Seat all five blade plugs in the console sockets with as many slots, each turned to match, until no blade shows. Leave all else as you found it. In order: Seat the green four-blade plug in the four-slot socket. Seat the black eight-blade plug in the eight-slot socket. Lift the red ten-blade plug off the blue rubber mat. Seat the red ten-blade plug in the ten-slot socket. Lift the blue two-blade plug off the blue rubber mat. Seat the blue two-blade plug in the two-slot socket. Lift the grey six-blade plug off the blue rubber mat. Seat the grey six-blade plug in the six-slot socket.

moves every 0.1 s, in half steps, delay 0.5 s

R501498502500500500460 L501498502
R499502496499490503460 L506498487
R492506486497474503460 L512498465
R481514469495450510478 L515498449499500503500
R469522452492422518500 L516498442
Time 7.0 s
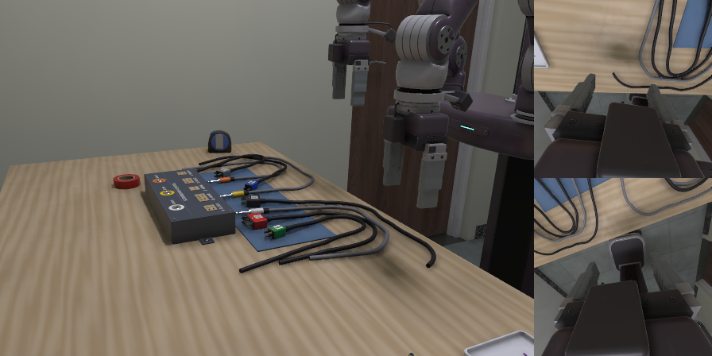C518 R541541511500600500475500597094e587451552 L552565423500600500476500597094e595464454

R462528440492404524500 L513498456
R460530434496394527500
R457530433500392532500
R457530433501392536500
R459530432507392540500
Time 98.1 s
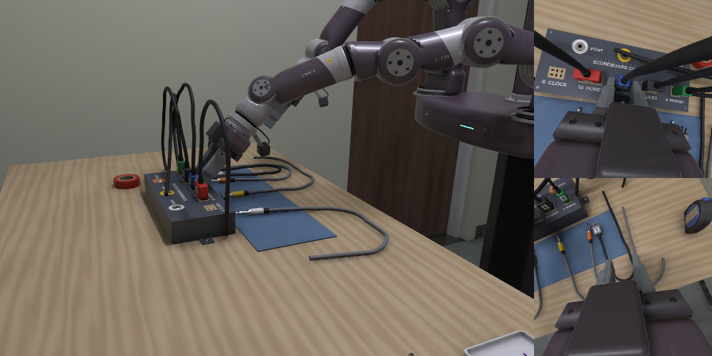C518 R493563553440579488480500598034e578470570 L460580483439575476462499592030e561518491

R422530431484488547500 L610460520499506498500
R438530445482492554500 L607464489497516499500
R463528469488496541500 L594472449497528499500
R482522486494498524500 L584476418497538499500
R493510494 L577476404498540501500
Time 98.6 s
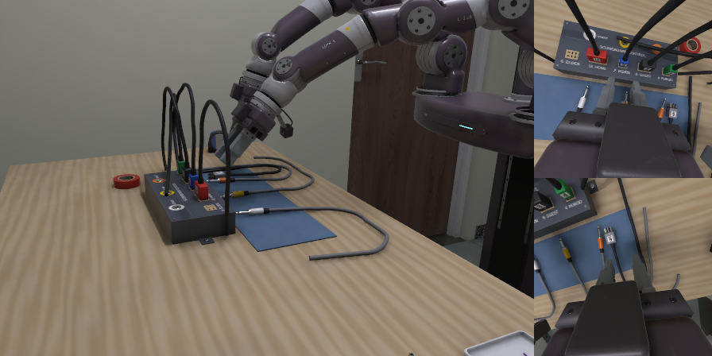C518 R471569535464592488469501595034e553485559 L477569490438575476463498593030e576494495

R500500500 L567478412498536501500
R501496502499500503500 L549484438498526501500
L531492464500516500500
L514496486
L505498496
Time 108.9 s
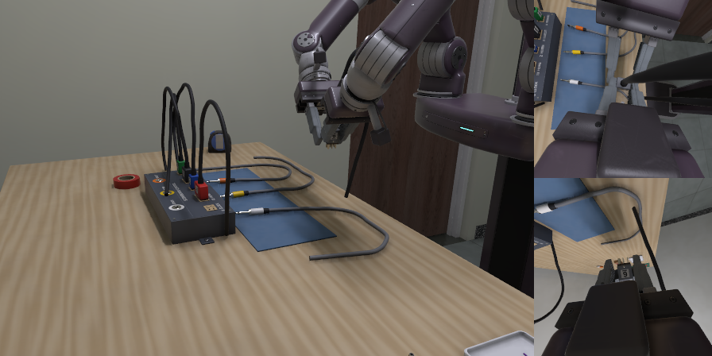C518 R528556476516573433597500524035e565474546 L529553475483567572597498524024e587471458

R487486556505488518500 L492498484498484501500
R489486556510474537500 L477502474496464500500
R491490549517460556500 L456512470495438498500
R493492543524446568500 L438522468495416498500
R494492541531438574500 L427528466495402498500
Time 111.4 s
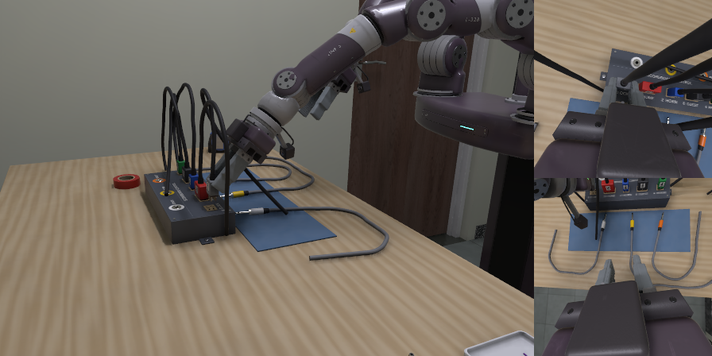C518 R519549511447576463443500582035e593460562 L472574456439574473460500592024e567496478

hold
Re492494495 L504498499
R502498499
Re492492495
Re491492493 L502496499
Re492492495
Re492494495
Re492494495 L503498501
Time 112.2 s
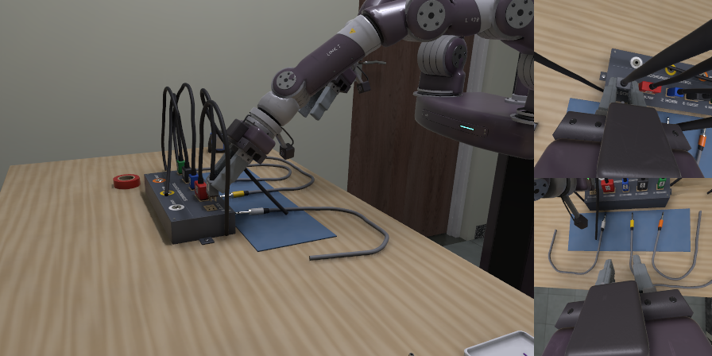C518 R519549511447577463443500582035e593460562 L472574456439574473460500592024e567497478

Re492494495
L500500500
L497506499501500497500
L497512497502500495500
L499512498
L502508499
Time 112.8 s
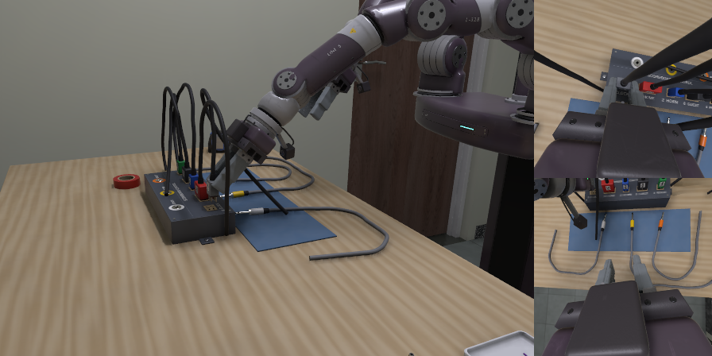C518 R519549511447577463443500582035e593459562 L472574456439574473460500592024e567496478

L503504501501498502500
L501502502
hold
L500500500500502500500
hold
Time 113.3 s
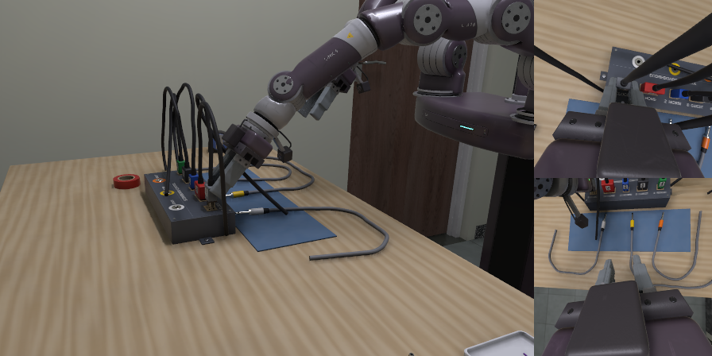C518 R519549511447577463443500582035e593460562 L471577455441576474460501592024e565498477

L501500497
L500500500
L500504500
L503508501
L503510501
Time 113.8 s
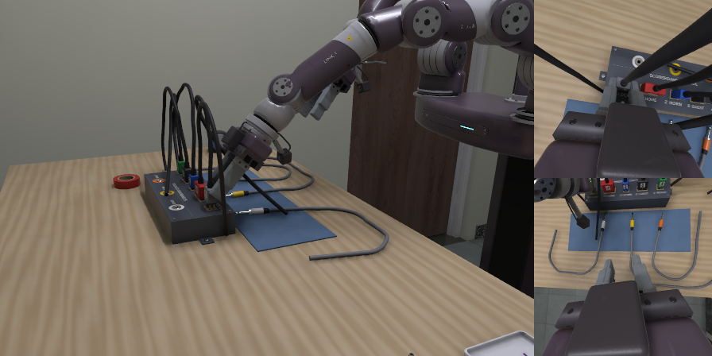C518 R519549511447577463443500582035e593460562 L470578455440576474460500592024e565499477

hold
hold
hold
L503510501499500496500
L503512501498500494500
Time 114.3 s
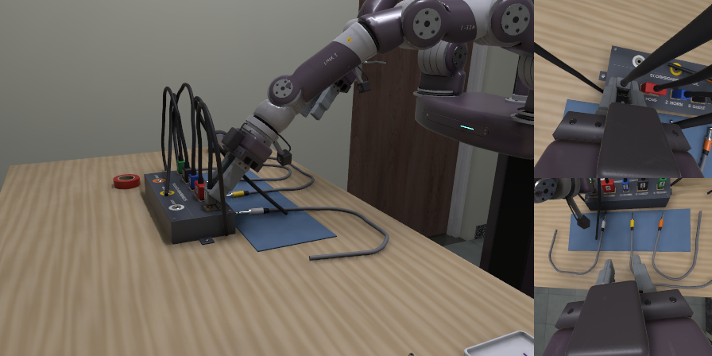C518 R519549511447577463443500582035e593460562 L470578455440576474460500592024e565500477

L503516501496500500500
L504518500494500507500
L504518500503502507500
L504518499512502504500
L502520499513500495500
L502520499509500486500
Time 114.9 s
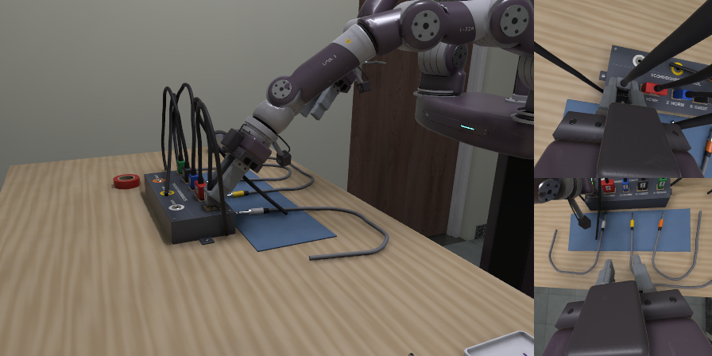C518 R519549511447577463443500582035e593460562 L470579455441576472460502591024e565502478

L501520502500500483500
L503520503489500489500
L505516502488500502500e498510511
L505514502495500510500
L507514502504500509500
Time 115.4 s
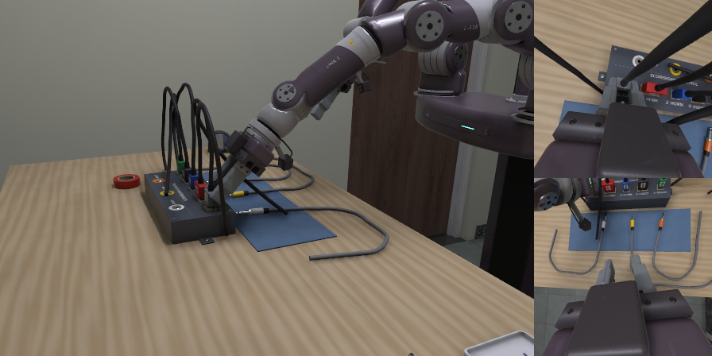C518 R519549511447577463443500582035e593460562 L471579455438574475460497592024e565501476

L504514500512500504500
L504514499513500495500
L503514501509500486500
L503516503501500487500
L503516503493500494500
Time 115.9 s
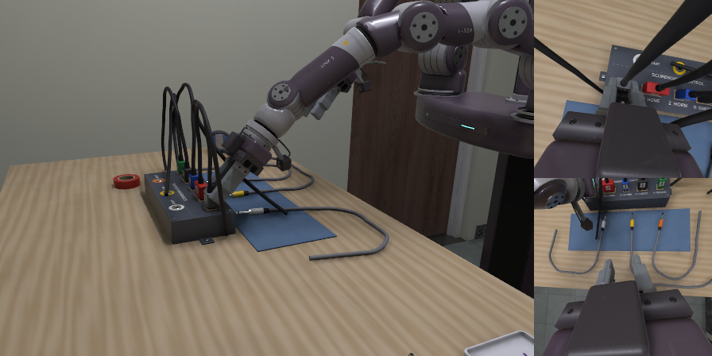C518 R519549511447576463443500582035e593460562 L470580455439574471460503592024e564502478

L505516502496500500500
L505514502501500502500
L505506502
L505496502
L505494502
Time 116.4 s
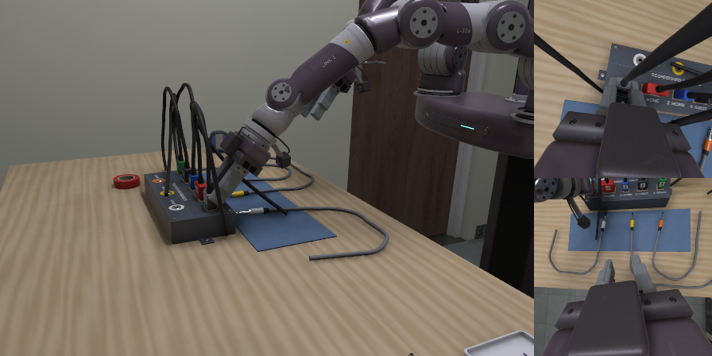C518 R519549511447577463443500582035e593460562 L470580455441577474460500592024e563501477

L505494502500500500500
hold
hold
hold
L505494502500500500511
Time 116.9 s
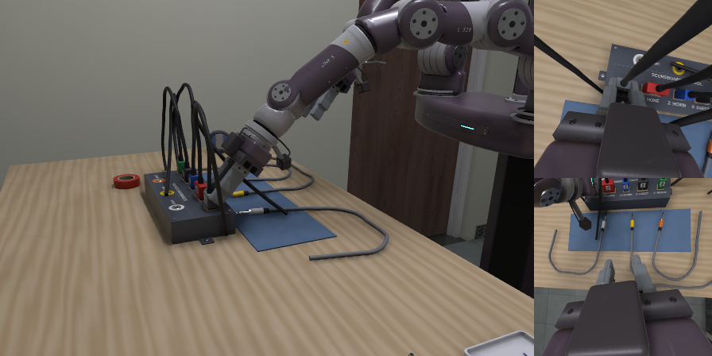C518 R519549511447577463443500582035e593460562 L470580455440576474460500592024e564500477

hold
hold
hold
L505494502
L513484506
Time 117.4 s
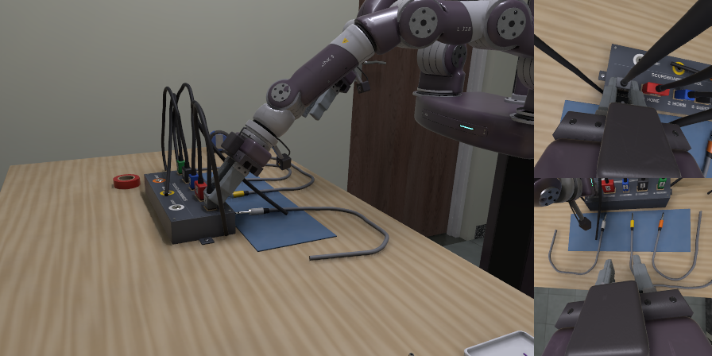C518 R519549511447577463443500582035e593460562 L470580455440576474460500592024e564500477

L528468513
L550452517e532434511
L573446523e548420514
L595446530
L611454532
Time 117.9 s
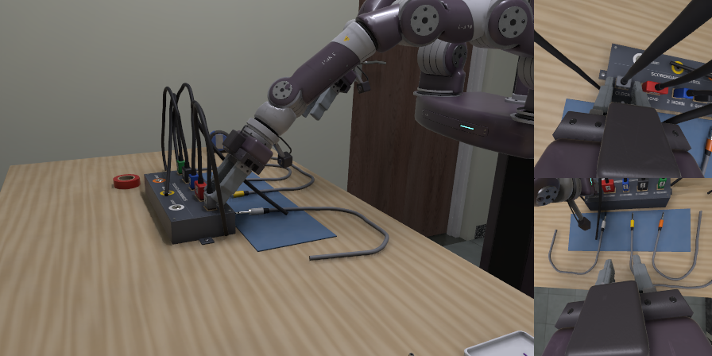C518 R519549511447577463443500582035e593460562 L471579456440576474460500592035e564499477

L617458530
L604468526
L576478520
L543488511
L519496504
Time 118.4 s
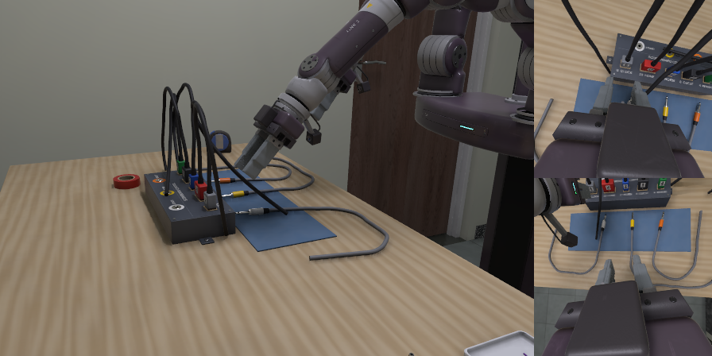C518 R519549511447577463443500582035e593460562 L491566462440575474460500592035e580479481

hold
hold
hold
hold
L503498501
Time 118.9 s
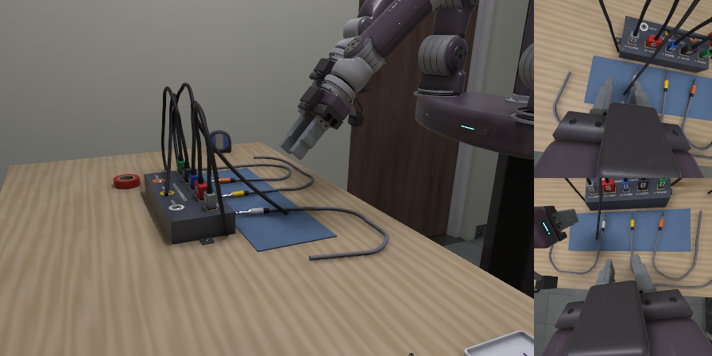C518 R519549511447577463443500582035e593460562 L508560466440576474460500592035e595472483

hold
hold
hold
hold
hold
